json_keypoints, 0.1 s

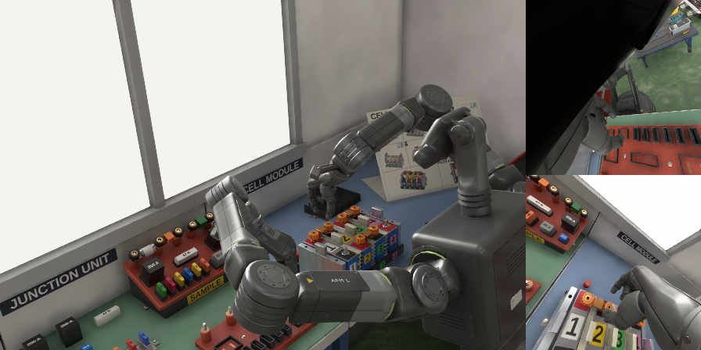R 443 54 1020, 0 0 -100, 99 -15 0, 20, tips 15 22 124, 15 71 126, 6 43 74, -10 40 66, -21 39 59. L 328 334 1004, 0 0 -100, 88 47 0, 20, tips 15 -22 124, 15 -71 126, 7 -43 74, -10 -40 66, -22 -39 59. Base. Camera -412 1020 1724, 68 -61 -41, -69 -72 -8
{"right": {"points": [443.5, 54.9, 1140.3, 423.4, 57.4, 1020.4, 462.9, 51.5, 1020.3], "thumb": [15.0, 22.3, 124.1], "index": [15.4, 71.3, 125.7], "middle": [6.1, 43.3, 73.8], "ring": [-10.1, 40.3, 65.6], "little": [-21.2, 39.4, 58.9]}, "left": {"points": [328.5, 334.6, 1123.8, 345.9, 343.5, 1003.7, 310.5, 324.8, 1003.9], "thumb": [15.2, -22.3, 124.4], "index": [15.3, -71.4, 125.7], "middle": [6.6, -43.5, 73.8], "ring": [-10.1, -40.4, 66.4], "little": [-21.6, -38.7, 59.4]}, "base": [0.0, 0.0, 0.000]}

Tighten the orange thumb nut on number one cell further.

{"right": {"points": [443.8, 62.3, 1139.2, 423.4, 62.1, 1019.3, 463.2, 63.2, 1019.2], "thumb": [14.4, 22.0, 124.1], "index": [14.5, 70.8, 125.6], "middle": [5.8, 43.2, 73.7], "ring": [-10.1, 40.4, 65.9], "little": [-21.2, 39.4, 59.9]}, "left": {"points": [328.5, 334.8, 1124.5, 344.0, 346.7, 1004.4, 312.4, 321.8, 1004.6], "thumb": [15.3, -22.4, 124.5], "index": [15.3, -71.8, 125.8], "middle": [6.5, -43.4, 73.9], "ring": [-10.1, -40.5, 66.4], "little": [-21.1, -38.8, 58.8]}, "base": [-0.1, 0.1, 0.000]}
